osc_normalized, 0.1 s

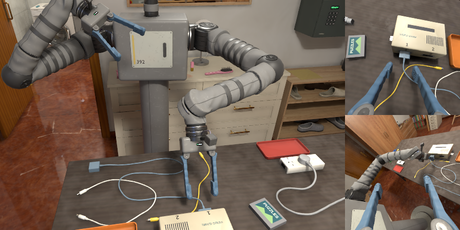R 340 -59 393, 30 81 -51, 75 -53 -40, 124. L 677 160 56, 53 7 -85, 14 -99 0, 59. Camera 1203 58 634, -86 3 -52, 3 100 1

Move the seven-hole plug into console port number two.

[0.000, 0.000, 0.000, 0.000, 0.000, 0.000, -1.00, 0.054, 0.007, -0.025, 0.000, 0.000, 0.000, 0.14]
